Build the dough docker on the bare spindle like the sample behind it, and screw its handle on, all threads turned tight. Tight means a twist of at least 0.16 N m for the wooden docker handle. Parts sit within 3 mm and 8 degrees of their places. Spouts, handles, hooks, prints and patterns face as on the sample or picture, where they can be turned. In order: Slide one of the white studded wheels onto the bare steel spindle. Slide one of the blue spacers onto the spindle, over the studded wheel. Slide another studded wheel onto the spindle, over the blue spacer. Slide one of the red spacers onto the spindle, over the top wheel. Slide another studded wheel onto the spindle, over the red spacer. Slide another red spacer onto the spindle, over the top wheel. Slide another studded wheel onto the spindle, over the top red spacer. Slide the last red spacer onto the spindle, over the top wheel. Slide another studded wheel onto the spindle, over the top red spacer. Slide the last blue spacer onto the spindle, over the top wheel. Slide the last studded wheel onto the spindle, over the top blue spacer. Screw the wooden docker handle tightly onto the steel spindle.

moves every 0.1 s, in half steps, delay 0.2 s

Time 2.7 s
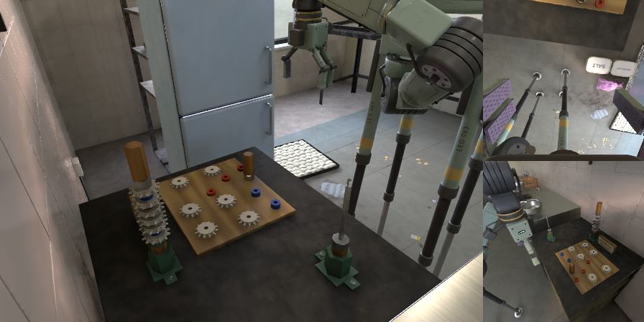C531 R536563456500600500439500579120e588534389

hold
B503497505
B510489515
B518480527
B522476533
B520478530
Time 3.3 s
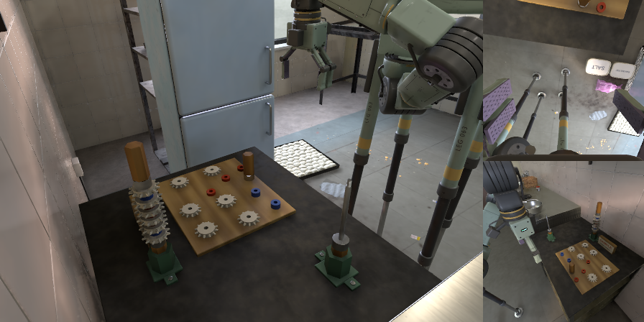C531 R533563452500600500435500576120e587534387

B512487518
hold
hold
hold
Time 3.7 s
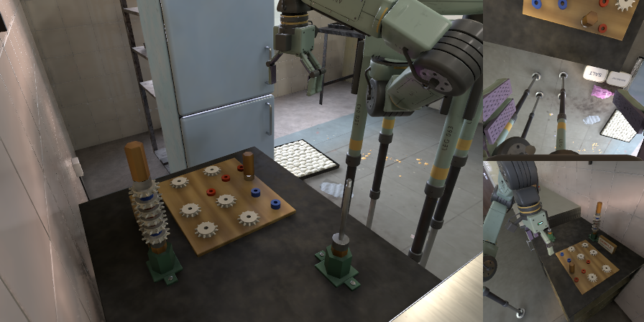C531 R527563446500600500431500572120e585534385

hold
hold
hold
R494506492500500500460
R488514481500500500460
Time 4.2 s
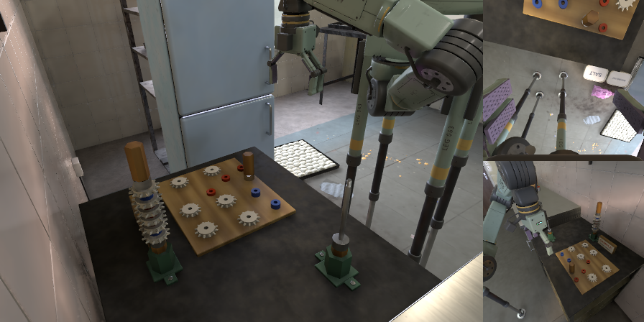C531 R527563447500600500431500572120e585534385

R476528461500498500460
R466538446500496500460
R459548433500496500461
R454552426
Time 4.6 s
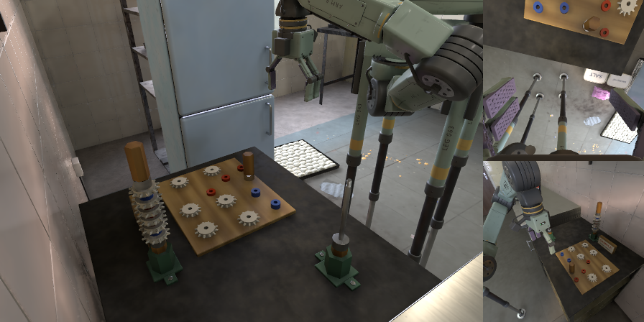C531 R524568441500600500430500572105e585539382

R454554423499496501500e505538483
R454554423499496501500e514516491
R453554425499496501500e513502498
R453554425499496501500e504512496
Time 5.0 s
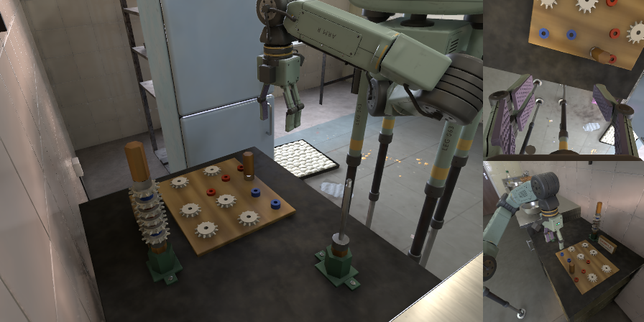C531 R514579425500600500428500570070e587547379

R454558423499496501500
R454562426499496501500
R457568432
R462576442499498501500
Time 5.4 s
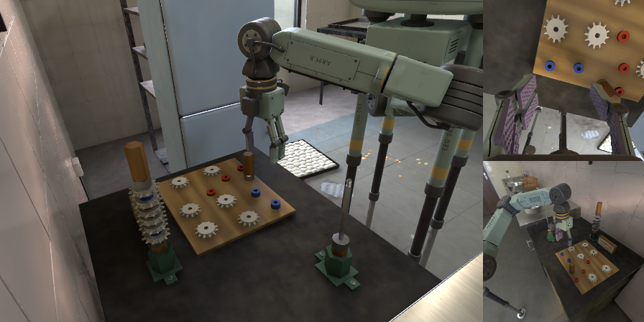C531 R504591408501600500426500568070e585552377

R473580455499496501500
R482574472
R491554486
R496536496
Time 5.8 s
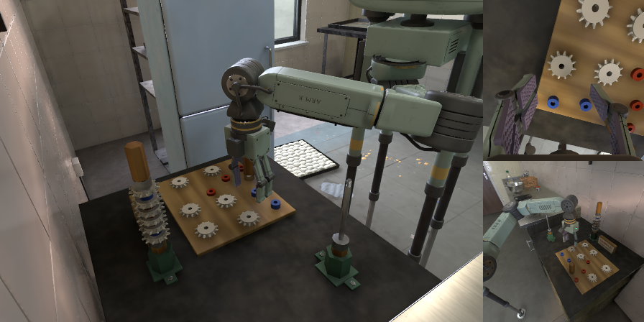C531 R497608397501600500425500566070e583561375

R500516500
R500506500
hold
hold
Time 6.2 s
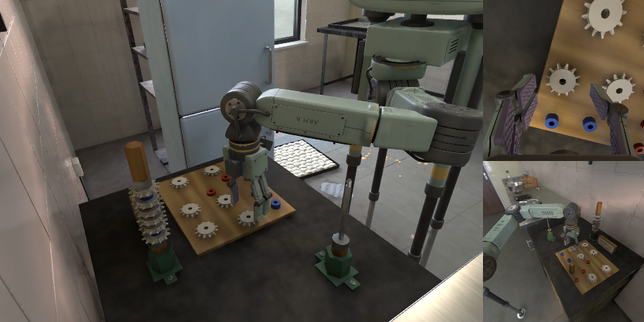C531 R496614396500600500425500566070e583563375

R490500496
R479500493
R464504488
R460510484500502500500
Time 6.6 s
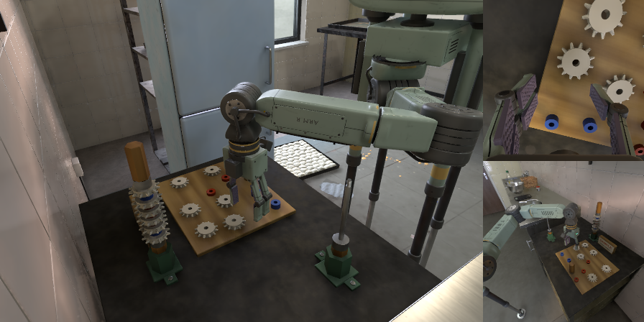C531 R494614395500600500425500566070e581563375

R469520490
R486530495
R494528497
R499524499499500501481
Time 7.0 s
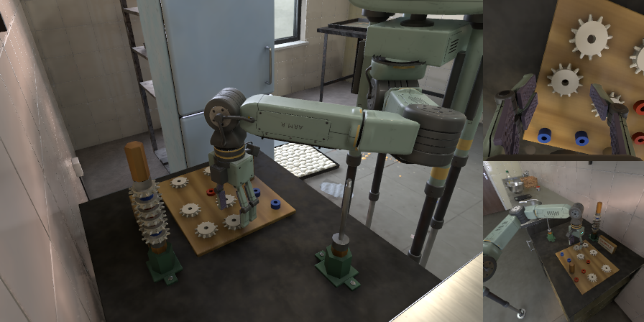C531 R487618393500600500425500567070e576565376

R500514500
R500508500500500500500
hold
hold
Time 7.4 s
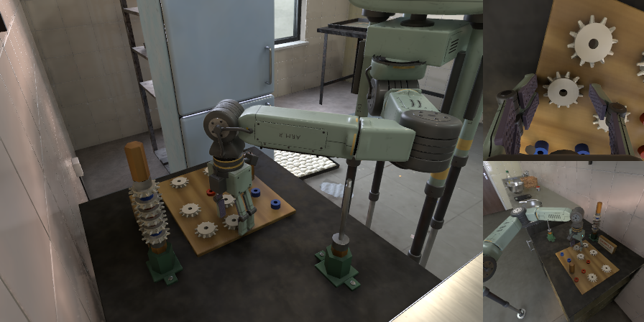C531 R487622393500600500425500567061e576567376

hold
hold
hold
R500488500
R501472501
